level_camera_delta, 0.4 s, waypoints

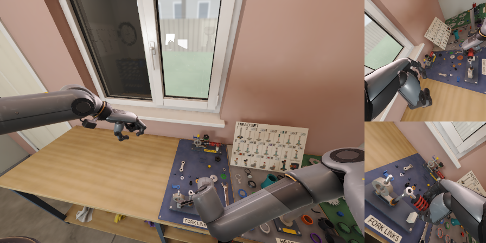R 99 592 255, 16 99 -3, 12 1 99, 25, tips 17 26 123, 25 67 124, 6 67 125, -14 65 121. L -201 337 367, 1 100 0, -79 1 -62, 13, tips 17 -25 108, 26 -67 109, 6 -44 75, -13 -40 67. Base. Camera 729, 0 58 81, 100 0 0

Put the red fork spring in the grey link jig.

R500506500500500500486t502524492i499488497m500492497r500496499 L500500500500500500501t501500499i500500500m500499500r500500499 B500500500
